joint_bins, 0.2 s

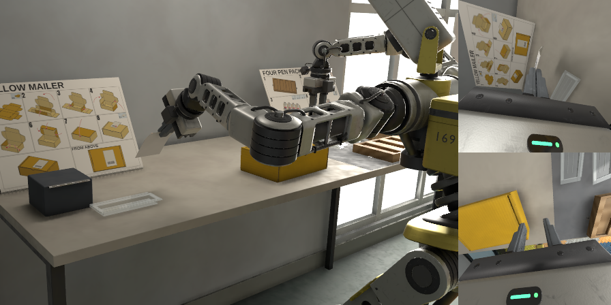R joints 120 29 -118 84 -63 81 44, 501 -154 162, 1 0 -100, 4 -100 0, 35. L joints 122 98 -112 112 -107 50 -70, 477 466 179, 79 1 -62, -62 0 -79, 0. Torso joints 304. Base. Camera -599 1174 474, 73 -63 -26, -65 -76 4

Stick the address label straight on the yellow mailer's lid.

128 128 128 128 128 128 128 81 121 117 130 156 96 137 180 1 128 128 128 128
